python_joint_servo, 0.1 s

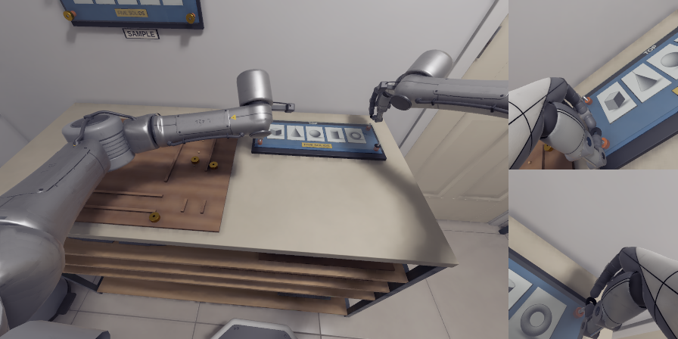R joints 83 60 -95 82 70 -41 52, 817 -331 72, 0 1 -100, 100 4 0, 4, tips 17 36 122, 18 65 124, 7 47 73, -11 45 65. L joints 66 35 -65 103 38 -86 79, 703 44 61, -1 0 -100, -100 -2 1, 4, tips 17 -36 123, 19 -64 124, 7 -48 70, -11 -45 61. Torso joints 602. Base. Camera 135 7 518, 66 7 -75, 11 -99 0
right.servo_j([1.452, 1.042, -1.656, 1.427, 1.223, -0.714, 0.907])
right.gripper.move(0.004)
right.move_thumb(0.017, 0.036, 0.122)
right.move_index(0.018, 0.065, 0.124)
right.move_middle(0.007, 0.047, 0.073)
right.move_ring(-0.011, 0.045, 0.065)
left.servo_j([1.159, 0.606, -1.140, 1.790, 0.666, -1.506, 1.373])
left.gripper.move(0.004)
left.move_thumb(0.017, -0.036, 0.123)
left.move_index(0.019, -0.064, 0.124)
left.move_middle(0.007, -0.048, 0.070)
left.move_ring(-0.011, -0.045, 0.061)
torso.move(0.602)
base.move(0.000, 0.000, 0.000)

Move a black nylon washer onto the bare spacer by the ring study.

right.servo_j([1.434, 1.040, -1.659, 1.419, 1.194, -0.710, 0.931])
right.gripper.move(0.000)
right.move_thumb(0.017, 0.039, 0.121)
right.move_index(0.019, 0.061, 0.122)
left.servo_j([1.156, 0.607, -1.140, 1.792, 0.660, -1.501, 1.375])
left.gripper.move(0.000)
left.move_thumb(0.019, -0.041, 0.121)
left.move_index(0.020, -0.059, 0.122)
